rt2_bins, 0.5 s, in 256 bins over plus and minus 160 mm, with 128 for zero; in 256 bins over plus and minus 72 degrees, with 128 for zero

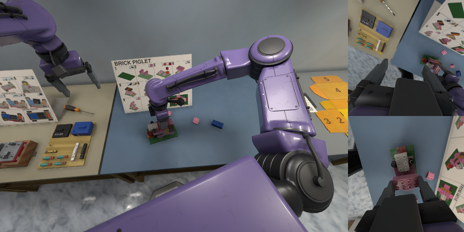R 445 -100 133, 0 0 -100, 100 -9 0, 62. L 560 146 339, 0 0 -100, 0 -100 0, 94. Base. Camera 115 -26 695, 50 -21 -84, -38 -92 0

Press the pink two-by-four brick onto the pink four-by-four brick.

0 128 130 115 128 128 128 113 128 128 128 128 128 128 0 128 128 128
